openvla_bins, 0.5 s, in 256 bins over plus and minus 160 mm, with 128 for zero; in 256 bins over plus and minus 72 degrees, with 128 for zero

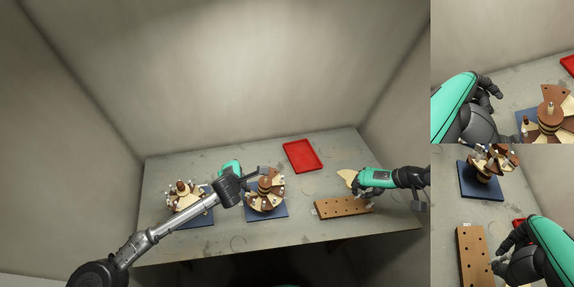R 500 177 736, 10 64 76, -83 -36 42, 0, tips 15 35 124, 16 55 125, 6 44 69, -10 40 61, -21 40 55. L 97 120 724, 44 46 77, 27 75 -60, 42, tips 16 -8 124, 15 -85 125, 6 -44 74, -10 -40 64, -22 -39 59. Base. Camera 1741, -12 -61 -79

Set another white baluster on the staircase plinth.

39 93 133 128 126 125 0 128 128 128 128 128 128 128 128 124 128 129 126 127 128 126 36 131 101 126 124 138 111 128 128 128 128 128 128 128 128 128 128 128 129 128 128 128 128 128 128
